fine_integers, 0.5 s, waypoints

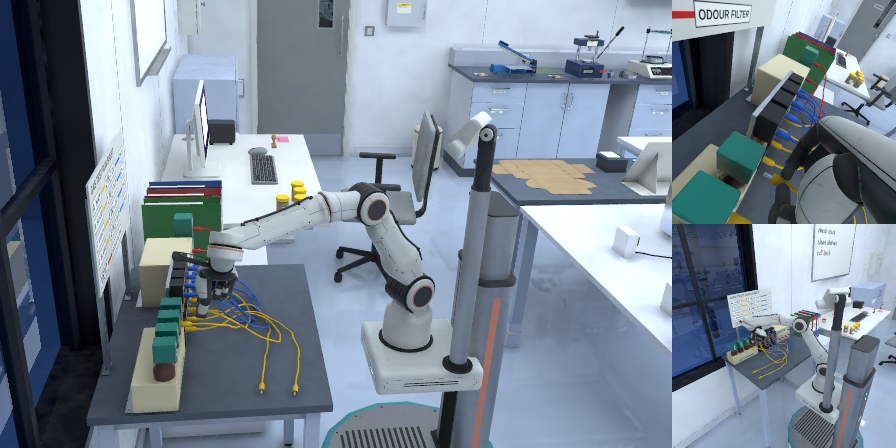R 682 129 142, 22 8 -97, 2 -100 -8, 0, tips 25 53 154, 26 80 156, 9 65 88, -15 61 79, -31 60 72. Base. Camera 560 1735 1109, -14 -91 -40, -99 13 4
68152,12938,14230,-30417,-137,-3363,0,2536,5299,15388,2587,7993,15616,940,6472,8807,-1452,6144,7925,-3142,5961,7188,0,0,0

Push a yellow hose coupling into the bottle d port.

70103,13016,14257,-30322,-234,-3329,0,2735,6216,14969,2794,7168,15192,943,6484,8783,-1472,6169,7909,-3072,5949,7198,-8,2,1
